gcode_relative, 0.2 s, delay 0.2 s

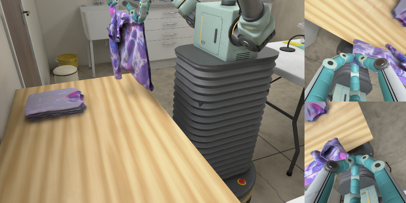R 496 -199 380, 0 0 -100, -86 -51 0, 0, tips 0 -4 147, 5 4 148, -11 6 145. L 496 190 381, 0 0 -100, 87 -50 -1, 3, tips 0 8 147, 7 -7 148, -9 -6 147. Base. Camera 733 912 509, -31 -82 -49, -93 36 0

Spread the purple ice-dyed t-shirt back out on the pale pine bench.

T1 G91 G1 X-0.3 Y-0.7 Z0.1 A0.0 B0.0 C0.0 S25.0
T2 G91 G1 X-0.3 Y-0.6 Z0.3 A0.0 B0.0 C0.0 S24.2
M100 (base) 18.2 51.6 0.1
